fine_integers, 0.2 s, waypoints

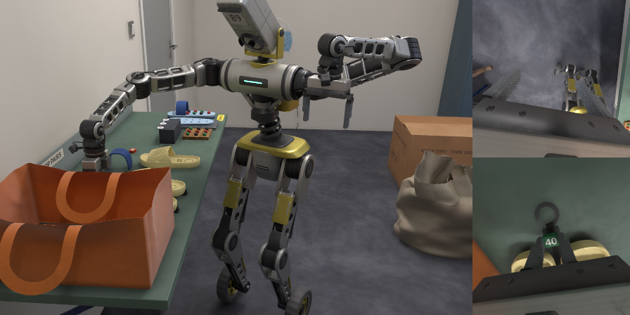R 574 -331 839, 0 0 -100, -90 -44 0, 27. L 300 350 1122, 0 0 -100, 0 -100 0, 110. Base. Camera 1418 753 1486, -78 -49 -38, -53 85 0
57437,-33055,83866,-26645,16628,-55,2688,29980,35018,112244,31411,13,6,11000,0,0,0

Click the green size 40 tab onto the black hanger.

57423,-33153,82266,-26643,16633,-58,1,29983,35011,112246,31413,12,5,11000,10,2,2
